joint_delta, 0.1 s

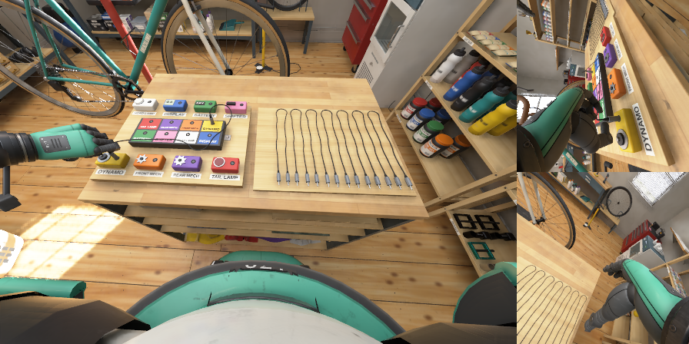R joints 120 52 -75 80 -99 92 -154, 573 -300 431, 0 0 -100, 100 0 0, 96, tips 15 -12 123, 21 106 124, 4 106 125, -13 107 122, -28 104 102. L joints 82 112 -98 113 141 -34 -118, 400 447 83, 56 12 -82, -32 94 -7, 10, tips 18 -29 107, 17 -65 108, 6 -43 74, -10 -40 66, -21 -39 59. Torso joints 253. Base. Head 3 53. Camera 122 4 469, 51 3 -86, 5 -100 -1

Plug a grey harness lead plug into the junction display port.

R500501500501500500500500 L492530536529483482535501t500501500i500499500m500500500r500500500l500500500 B500500500
